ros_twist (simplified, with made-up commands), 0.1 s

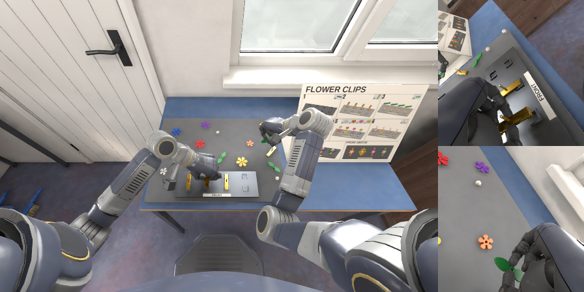R 511 -193 60, 0 0 -100, 86 51 0, 1, tips 19 34 106, 18 56 109, 7 44 67, -10 42 59, -21 41 53. L 354 42 35, 1 0 -100, 0 100 0, 3, tips 18 -34 106, 18 -58 108, 7 -45 63, -10 -43 56, -22 -42 51. Base. Head 0 56. Camera 103 0 628, 56 0 -83, 0 -100 0

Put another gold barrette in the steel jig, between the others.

right_twist: {linear: {x: 0.003, y: -0.002, z: -0.002}, angular: {x: 0.00, y: 0.00, z: 0.00}}
right_gripper: {position: 0.000}
right_thumb: {thumb_x: 0.000, thumb_y: 0.000, thumb_z: 0.000}
right_index: {index_x: 0.000, index_y: 0.000, index_z: 0.000}
right_middle: {middle_x: 0.000, middle_y: 0.000, middle_z: 0.000}
right_ring: {ring_x: 0.000, ring_y: 0.000, ring_z: 0.000}
right_little: {little_x: 0.000, little_y: 0.000, little_z: 0.000}
left_twist: {linear: {x: -0.001, y: -0.001, z: -0.036}, angular: {x: 0.00, y: 0.00, z: 0.00}}
left_gripper: {position: 0.000}
left_thumb: {thumb_x: 0.000, thumb_y: 0.000, thumb_z: 0.000}
left_index: {index_x: 0.000, index_y: 0.000, index_z: 0.000}
left_middle: {middle_x: 0.000, middle_y: 0.000, middle_z: 0.000}
left_ring: {ring_x: 0.000, ring_y: 0.000, ring_z: 0.000}
left_little: {little_x: 0.000, little_y: 0.000, little_z: 0.000}
cmd_vel: {linear: {x: 0.000, y: 0.000}, angular: {z: 0.00}}
head: {pan: 0.00, tilt: 0.00}
